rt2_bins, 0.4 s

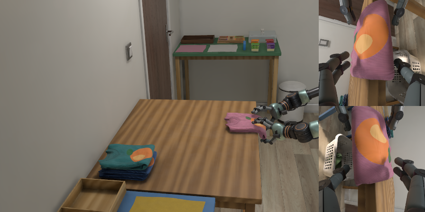R 598 -61 -4, 78 56 -28, 35 0 94, 95, tips 0 -57 145, 12 56 147, -12 55 147. L 597 51 -4, 78 -56 -29, -35 0 -94, 95, tips 0 57 145, 12 -55 146, -12 -56 146. Base. Camera 675 1728 861, 23 -89 -39, -97 -22 -7

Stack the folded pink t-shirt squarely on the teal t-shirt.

0 132 128 128 127 127 128 62 128 128 128 128 128 128 128 128 128 132 129 128 128 128 128 62 128 128 128 128 128 128 128 128 128 128 128 128
